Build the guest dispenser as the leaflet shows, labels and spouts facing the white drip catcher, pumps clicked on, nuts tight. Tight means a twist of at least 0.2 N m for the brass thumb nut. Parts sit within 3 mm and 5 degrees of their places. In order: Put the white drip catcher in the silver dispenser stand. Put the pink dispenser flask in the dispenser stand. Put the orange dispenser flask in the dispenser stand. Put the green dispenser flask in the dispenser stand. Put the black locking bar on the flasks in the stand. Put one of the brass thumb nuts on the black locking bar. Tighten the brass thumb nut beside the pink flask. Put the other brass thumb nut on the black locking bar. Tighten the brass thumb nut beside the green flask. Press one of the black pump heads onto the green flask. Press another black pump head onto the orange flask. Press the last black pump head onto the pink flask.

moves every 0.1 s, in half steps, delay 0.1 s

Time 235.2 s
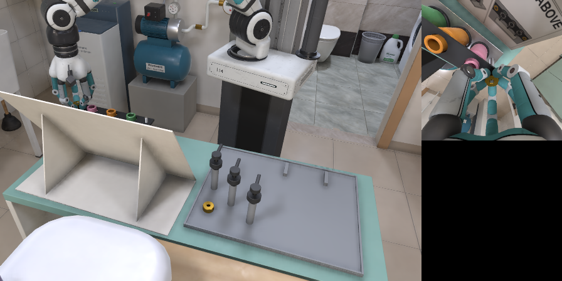C537 R411627461500600500418500557021t500482646i517493645m513513646r490516646l482496645e490520509

hold
Ri484510489l520500489
R503498501498502501500
hold
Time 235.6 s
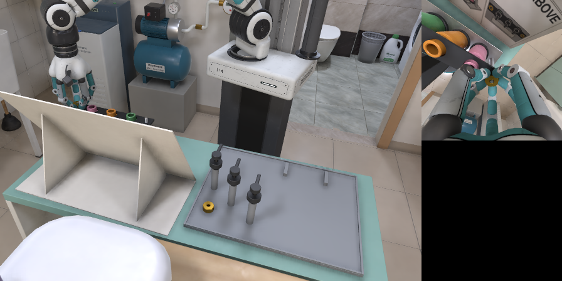C537 R411627461500600500421500561021t500482646i517493645m513513646r490516646l482496645e490520509

Ri485510490m481487487r509481488l520498489
hold
hold
hold
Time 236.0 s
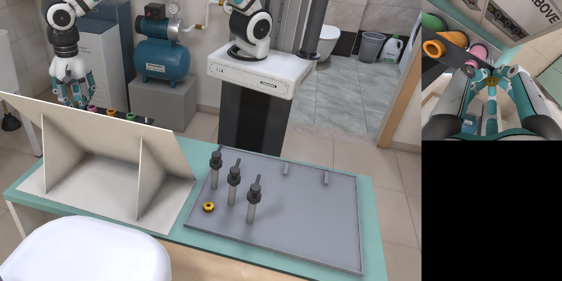C537 R411627461500600500421500561021t500482646i517493645m512513646r490515646l482495645e490520509

Rt500507496i492506495m491493494r505490494l511500495
R501496502t500500499i499500500m500499500r501500500l501500500
Rt500499500i501500500m500501500r500501500l499500500
Rm500501500r499500500
Rt500500499i501500499r499500499l500499499
Rt500499499m500501499r499500499l500499499
R503492501t500498500i502500500m501502500r498501500l498498500
R503488501t500498500m501502499l498498500
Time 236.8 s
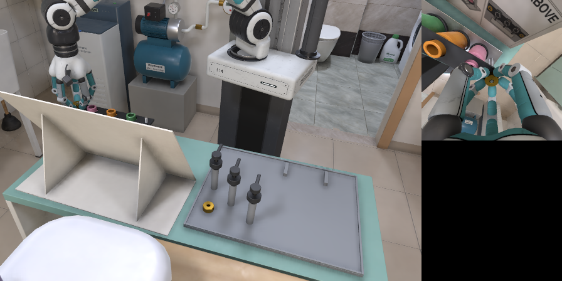C537 R411626461500600500421500562026t500479645i519492645m514515646r488517646l480495645e490520509

R501482502i501500500m500501500r499501500l499499500
R501482502i501500500m500502500r499501500
R501488502t500499501i502500501m500503501r499501500l499500501
Rl499499501
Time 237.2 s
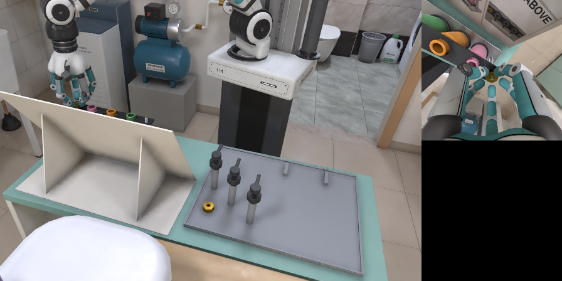C537 R411623461500600500421500562029t500477646i521492645m515517646r487519646l478493645e491519510

R501498502t500499501l499499501
Rt500499500i502500500m500501500
Ri501500500
Ri501500501
hold
R501498502
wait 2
R501504502
R501510502
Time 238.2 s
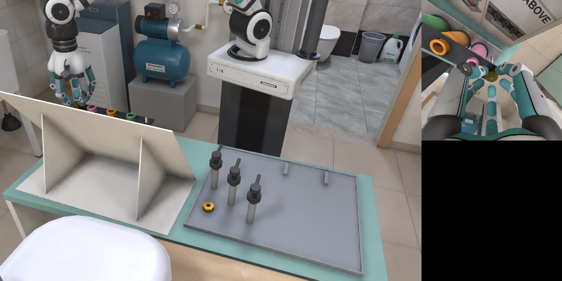C537 R411623462500600500421500562032t500476646i523492647m515519646r486519646l477493647e491519510

R501512502
R501506502
R501502502
hold
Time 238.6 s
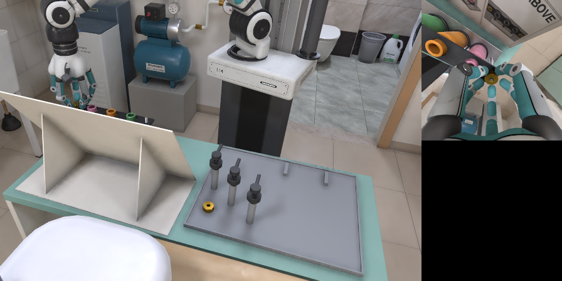C537 R411625462500600500421500562032t500476646i523492647m515519646r486519646l477493647e491520509

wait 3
R503500501t500503500i496502499m498498500r501498500l503501500
R503504501t500504500i495502499m497497500r502497500l505502500
R501504502t500504500i495502500m497496500
R502502504500502500500t500504500i496501500m497496500r502497500l504501500
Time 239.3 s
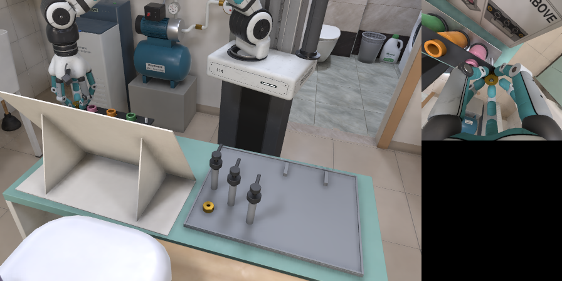C537 R411626462500600500421500562028t500478646i520493646m513518647r487518646l479493647e490520509

R501500502500518500500t500503498i496501497m497496497r502497498l505502497
R501500502500534500500t500508495i488504492m493490492r507490493l513504492
R501500502500542500500t500514492i481507488m488484488r511484489l520506487
R501498502500544500500t500509495i487506492m491490493r506489493l515503492
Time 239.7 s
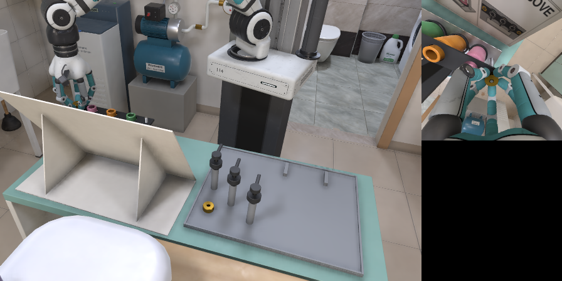C537 R411627462500600500429500571022t500481646i518493646m512515645r490516645l481495646e490520509

R501498502500546500500t500510495i485508491m489490492r506487493l517501491
R501498502500544500500t500511494i484510490m487488491r506485492l519501490
R501498502501530502500t500513493i482512488m485487489r506483490l521501488
R501498502501516502500l521501488
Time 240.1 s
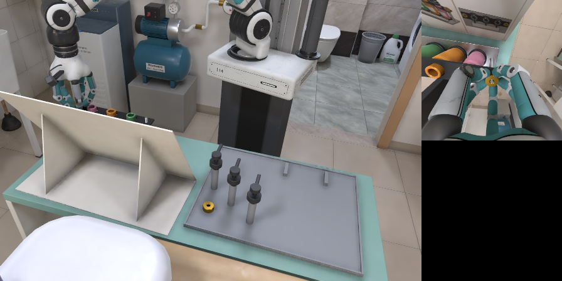C537 R411627462500600500455500590021t500481645i517491645m513513645r492516645l482496645e490520509

R501498502500508500500i482513488m485488489r505482490
Rl521500489
hold
Ri483514488m484488489r504481490l521499488
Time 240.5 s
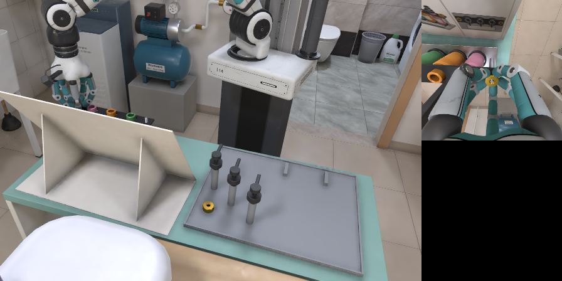C537 R411627462500600500462500592021t500481645i517492645m513513645r492516645l482496645e490520509

hold
Ri483514488m484489489l521498488
hold
Ri482514487m483489489r503481490l521498488
Rt500510495i486511491m489490492r505487493l516501492
R499496503t500503499i495504498m496497498r501495498l506500498
Rt500499500i500499500m500501500r499500500l500501500
Ri501500500m500501500r499500500l499500500
Rt500500499r499500499
Rt500500499i501501499m500501499r499500499l500499499
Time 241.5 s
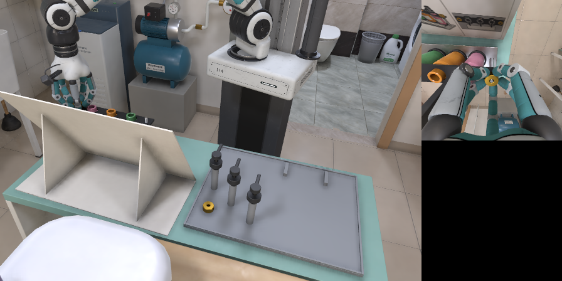C537 R411626462500600500462500593024t500479646i519491646m514514645r491518645l480495646e490520509

R501496502t500499499i501501499r499501499l500499499
R501492502m501501500r499501500
R501488502l500500499
R503484501
R503482501t500501500
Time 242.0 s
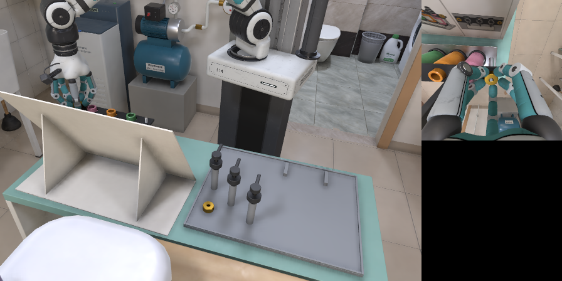C537 R411625462500600500463500593027t500478645i520492645m514515645r490518645l480494646e490520509

R500486500t500500501i501500501m500501501r499500501l498499501
Rt500499501i502500501m500503501r497501501
Rt500498501i502500501m500503501r497501501l498499501
Ri502500501m500503501r497501501l498499501
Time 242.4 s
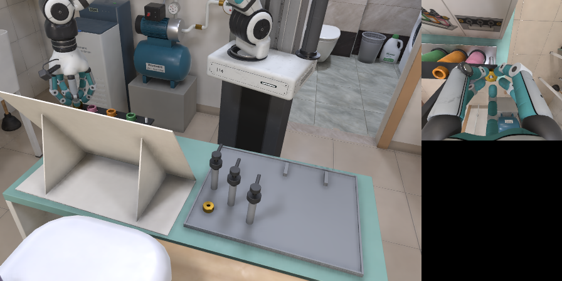C537 R411623462500600500463500593028t500478646i521492646m514516646r489519645l479494646e491519509

R505496502t500497501i503500501m501503501r497502501l497499501
R512480498t500494501i506499501m503506501r496505501l494498501
R524464490497496504500t500491500i509498500m505508500r494507500l492497500
R555456476494486510500t500491500i509497500m506508500r494508500l491497500
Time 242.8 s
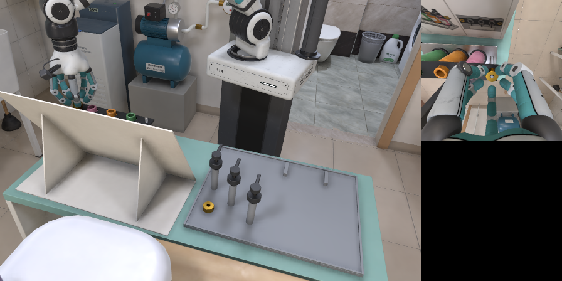C537 R412621461500600500462500593038t500473647i525492647m516522647r484522646l474492647e494517510

R586458462489474519500
R603464456483458529500t500497500m502503500
R605470455482442534500
R598476459483432538500i501500500
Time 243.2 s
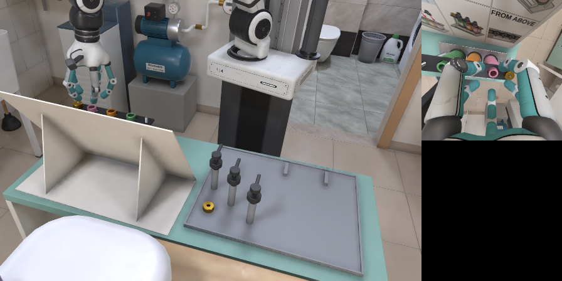C537 R427614454487599491446500584054t500465647i533489647m521528647r480528646l467490647e508508515

R593480461486428539500
R590482460491426539500
R590482460495426539500
R589482459502426535500
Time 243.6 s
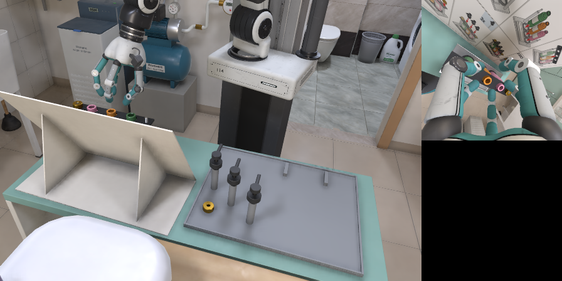C537 R447609444470591470412486546055t500465647i533489647m521528647r479529646l467489647e527501526

R588484457508426532500
R587484455512426528500
R588486452515426524500
R587488451517428525500
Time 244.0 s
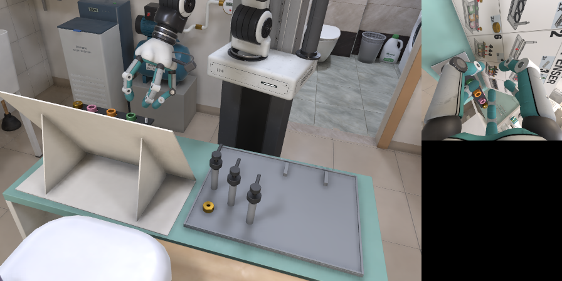C537 R466605435468585457408462494055t500465647i534489647m521528647r479529646l467489647e536499532

R586490449516428526500
R585490447516426523500
R584492445518426522500
R580496441524426521500
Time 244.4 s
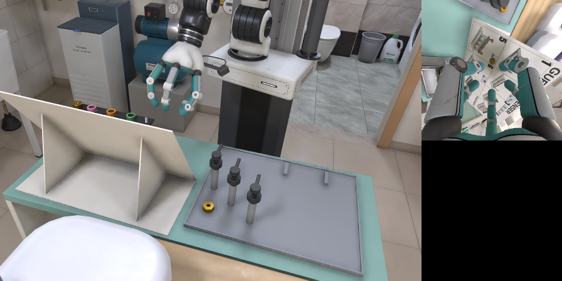C537 R485603423477585453433451444055t500465647i534489647m521528647r479529646l467489647e537499533

R578500437530426518500
R573506433536424513500
R568510431539424509500
R559518427540424508500
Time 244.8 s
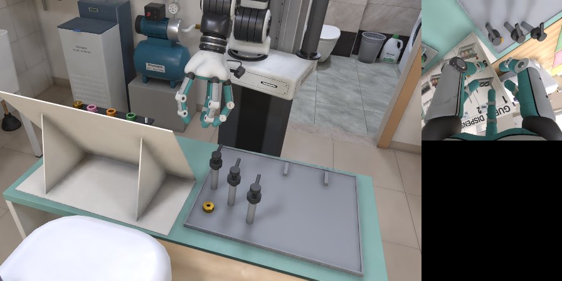C537 R502604410488592462481460410055t500465647i534489647m521528647r479529646l467489647e535501522

R548526423541426506500
R531538425539432502500
R516548431535438498500
R501554441529448496500
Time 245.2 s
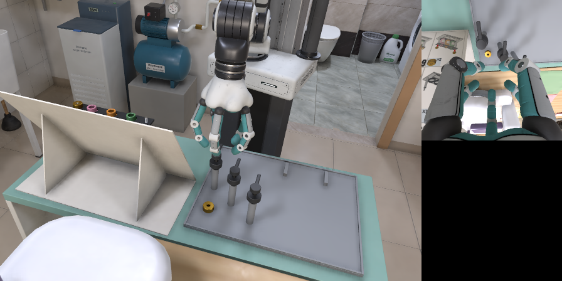C537 R513610395497599488533490406055t500465647i534489647m521528647r479529646l467489647e532510496

R488558450524458494500
R480558465518470495500
R478554480512480496500
R482544491505488497500
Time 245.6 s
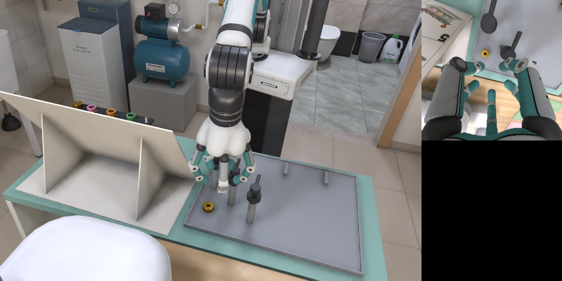C537 R511624384502600509563506423055t500465647i534489647m521528647r479529646l467489647e527530472

R485536497504494498500
R488528502
R490522503
R496514505500500500500
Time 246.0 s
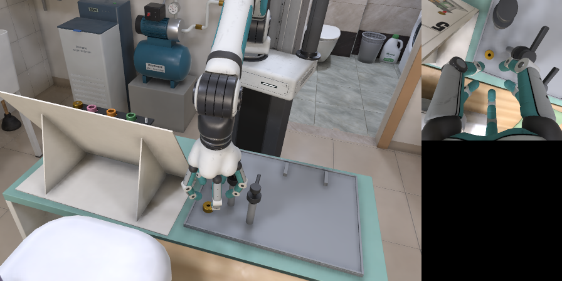C537 R509631382502599512566507426055t500465647i534489647m521528647r479529646l467489647e526534469

hold
hold
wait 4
R497496504
hold
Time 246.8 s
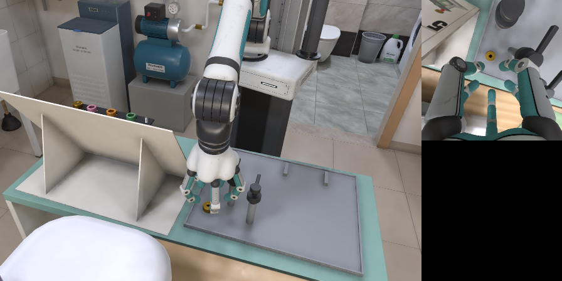C537 R508633383502599512566508426055t500465647i534489647m521528647r479529646l467489647e526534469

hold
hold
R494512505498498501500t500502500i497501500m499498500r501498500l503501500
R489528510t500505500i495502500m497496500r503496500l505501500
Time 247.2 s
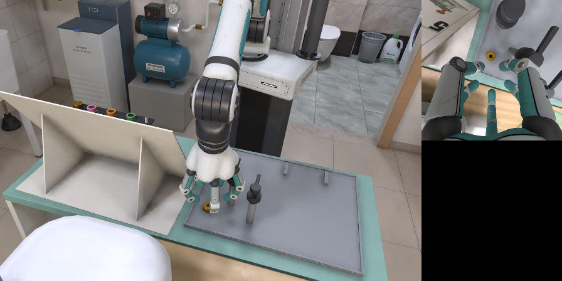C537 R508633383502599512566507426055t500465647i533489647m521528647r479529646l467489647e526534469

R490538516i495502500m497496500l505501500
R495542521t500505500i495501500m497496500r503496500l505501500
R498542523t500502499i496501499m498497499r502497499l504501499
R499540525t500510496i486504494m492488494r508489495l514505494
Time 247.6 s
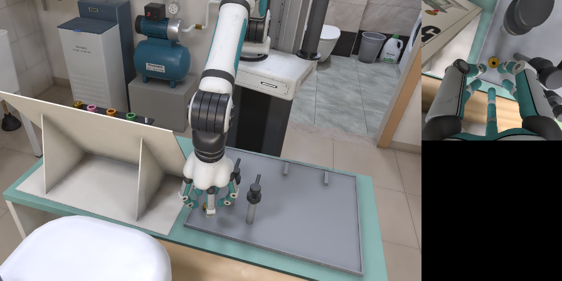C537 R506642386502599512567507426043t500471647i528491647m517524647r482524646l472491647e525535469

R500534522t500501500i499500500m499499500r501499500l501500500
R501528520t500504499i494502498m496495498r503495498l506502498
R500522513t500496503i506498503m503505503r497504503l494498503
R500516509t500497502r498503502
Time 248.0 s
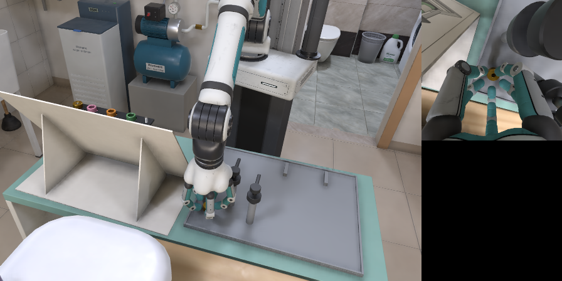C537 R507650390502599512567507426032t500475645i522493645m513519645r486519645l479493645e524535469

R500508504t500497501
hold
Ri501500500l499500500
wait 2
R499498503t500503500i496501500m498497500r502497500l504501500
R499500503t500507500i495502500m497496500r503496500l505502500
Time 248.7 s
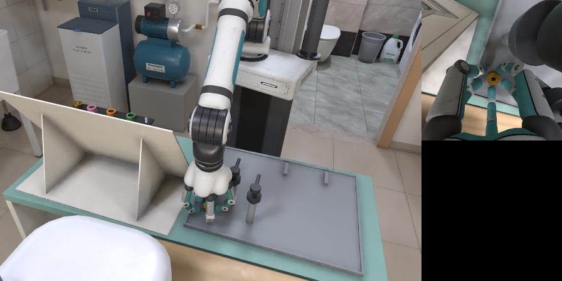C537 R507651390502599512567507426040t500472646i526492647m516522647r484522647l474491647e524536468

Rt500507500i495502500m497496500r503496500l505502500
R499500503i495502500m497495500r503496500l505502500
Rt500504500i495502500m497495500r503496500l505502500
Rt500501500i498500499m499498499r501499499l502500499
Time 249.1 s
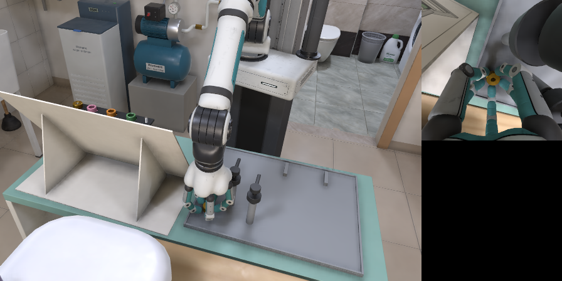C537 R507651390502599511567507426028t500479646i522493647m513518647r487518647l479493647e524536468

Rt500503498i494502497m497495497r503496497l505501497
Rt500506496i490503494m494492494r505493495l509503494
hold
Rl508503496
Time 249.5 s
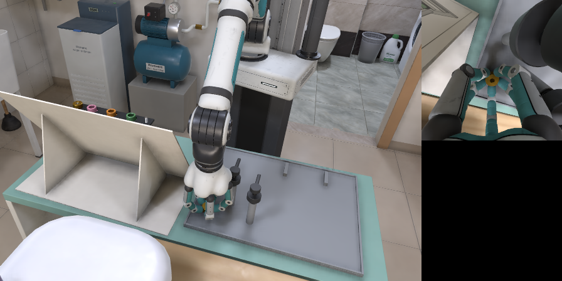C537 R507652390502599512567507426023t500481646i519494646m511516646r489516645l482494646e524536468

R501492502i492503496
R501482502m496492496
R498470492
R496460484
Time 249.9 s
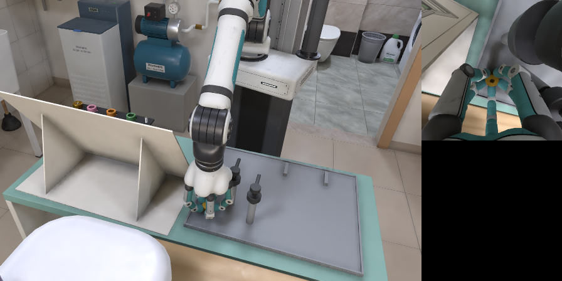C537 R507649390502599512567507426022t500482645i518494646m511516646r489516645l482494645e524535469

R498450479
R502448477
R502454483
R502466490
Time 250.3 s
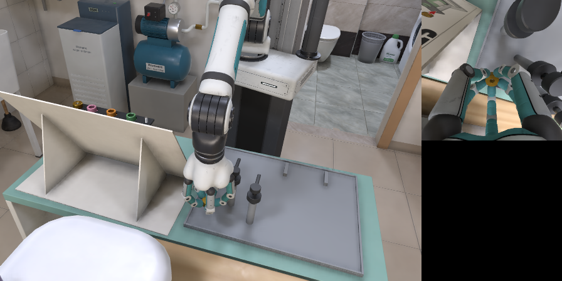C537 R507641385502599511567507426022t500482645i518494646m511516646r489516645l482494645e525535469

R501480497
hold
hold
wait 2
R505482504
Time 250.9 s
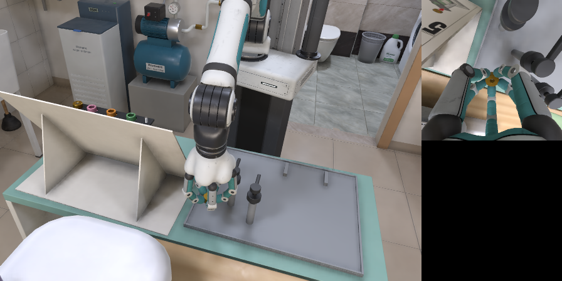C537 R507637384502599512567507426022t500482645i518494646m511516646r489516645l482494645e525535469

R510464511500498500500
R515450520497492499500i493504496l507503496
R514446531496486500500
R510438546493476499500
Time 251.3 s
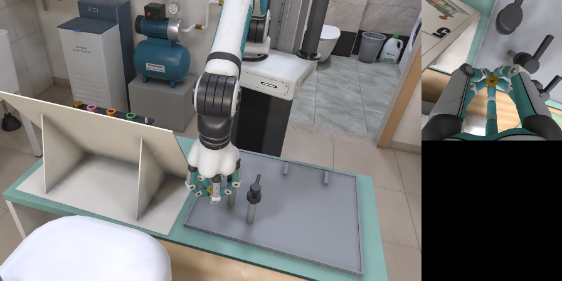C537 R509631385502599511569507428022t500482645i518494646m511516646r489516645l482494645e526530472

R504434561492464497500
R487432576490452498500t500506498i492504496m496491495r505493496l508503496
R469436588490442498500t500507497i490505495m495490494r506492495l509504495
R451446593491438500500t500508496i489505494m494489493r507490494l510504494
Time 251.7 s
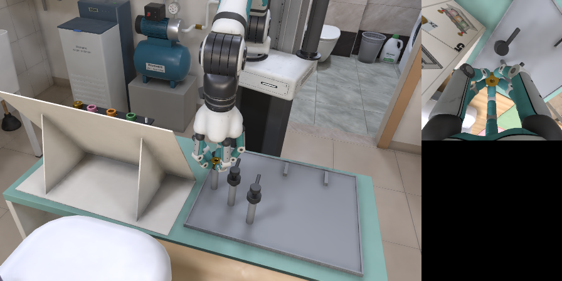C537 R509618397501600505585502447022t500482645i519494646m511516646r489516645l482495645e529516487

R438460593494436501500i488505493m493488493l511504494
R427476589498436501500
R421488586500436500500
R416498582500436500500
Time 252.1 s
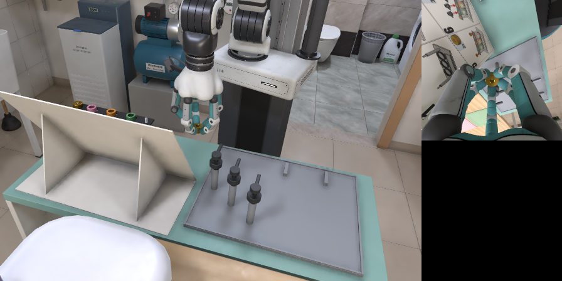C537 R497609416500600499600500491022t500482645i518494645m511516646r489515645l482495645e528506505

R413506581500436500500
R412514579501438502500
R413522576501440502500
R418532572501452502500
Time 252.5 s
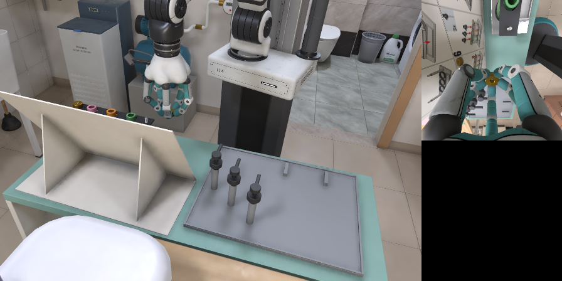C537 R478611432501600499593500536022t500482645i518494645m511516646r489515645l482495645e525504512

R429538563501468502500
R453538544501482502500
R476530524
R492518511
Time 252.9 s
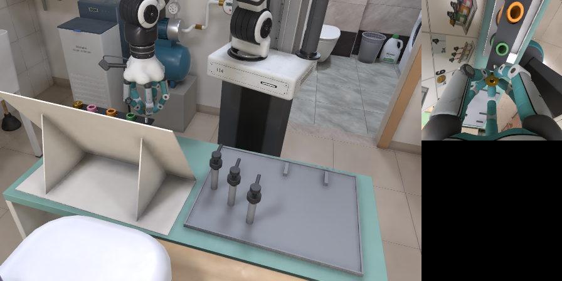C537 R464618445501600499581500559022t500482645i518494645m511516646r489515645l482495645e519505514

Rt500505497i493504496m496492496r504493496l506502497
hold
hold
Rl506503497
hold
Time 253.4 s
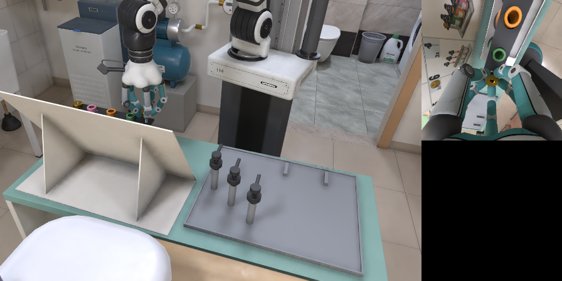C537 R463621446500600500580500560022t500482645i519494646m511516646r489515645l482494645e518505513

hold
R501504502
R501508502
R499514503
R499516503500498500500
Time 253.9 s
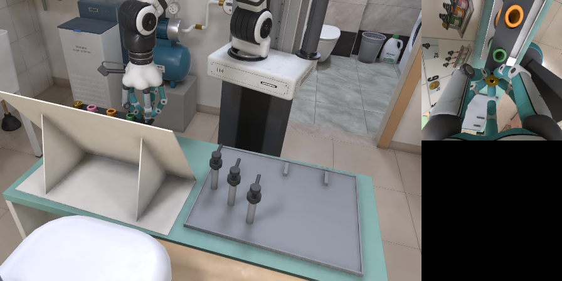C537 R463622446500600500580500559022t500482645i519494646m511516646r489515645l482495645e518505512

R499518503
R500518500500506500500t500506497i492504496m495490495r506492495l508503496
R500510500500536500500t500505498i493504497m496492496r505493496l506503497
R498502501500568500500t500505497i492504496m495490494r506491494l508502496
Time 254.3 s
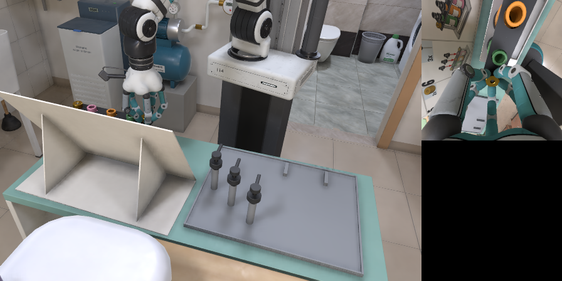C537 R463626446500600500583500556022t500483645i518495645m512517646r489516645l482495645e517506511

R498502501500590500500t500506497i490505495m494489494r507490494l509503496
R498502501500602500500t500508496i489505494m493488493r507488493l511503495
R498502501497608499500l510503495
R498502501497608499500m492488493
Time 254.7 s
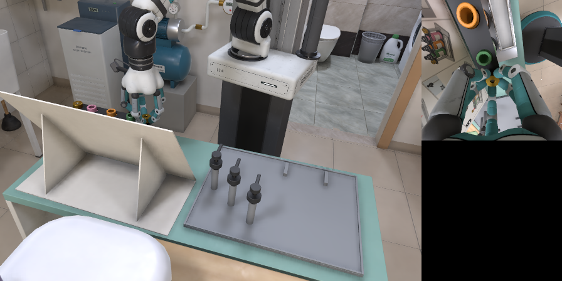C537 R462626446500600501600500493022t500483644i518494645m512516646r489516645l483495645e517506511

R501502502500608500500t500507497
R500502500500608500500
R500502500500608500500
R500502500498608501500
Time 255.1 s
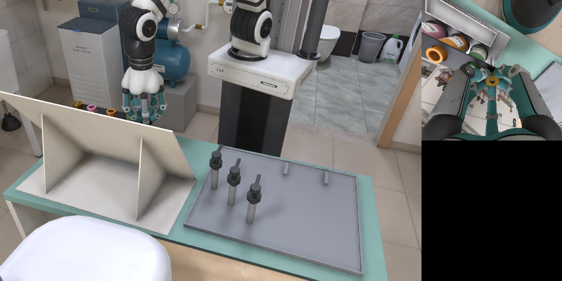C537 R463626446500600500566500425022t500482645i518494645m512516645r489515645l483495645e517506511

R500502500498608501500
R500502500498608501500
R500502500500608500500i490507494
R500502500500608500500
